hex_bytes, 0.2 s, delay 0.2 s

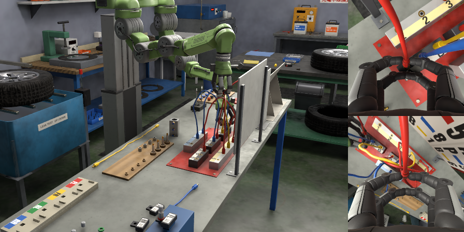R 206 440 1522, -1 100 0, 23 1 -97, 9, tips 19 -13 131, 18 12 130, -18 4 130, -18 -7 130. L 285 675 1745, 19 91 -37, -89 0 -46, 8, tips 18 12 130, 18 -12 130, -18 -5 131, -18 5 131. Base. Camera 720, 0 34 94, 100 -1 0

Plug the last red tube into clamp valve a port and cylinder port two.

800800800800800800FFF8008008008008008008008008008008008007948037C77F16F47F9FFF8097ED7E58008187D880081B7D88007DA7D8800800800
